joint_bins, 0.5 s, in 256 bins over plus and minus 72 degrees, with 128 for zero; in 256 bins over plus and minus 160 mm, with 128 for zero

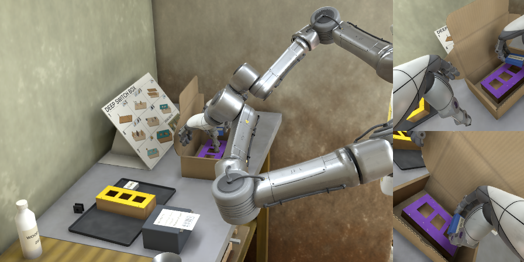R joints 99 55 -113 104 57 -37 71, 733 -156 1016, 2 -5 -100, 94 35 0, 44, tips 13 19 134, 25 79 135, 6 80 135, -11 81 131. L joints 62 41 -54 113 41 -78 77, 689 42 1064, 6 -26 -96, -99 7 -8, 93, tips 10 4 134, 25 -106 135, 7 -105 136, -11 -106 132. Torso joints 752. Base. Camera 33 1345 1803, 42 -80 -43, -90 -44 -4

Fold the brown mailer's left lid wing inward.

117 123 131 121 117 129 133 73 127 128 128 128 128 128 128 128 128 128 128 128 118 144 147 109 174 166 84 229 128 128 128 128 128 128 128 128 128 128 128 128 128 128 128 128
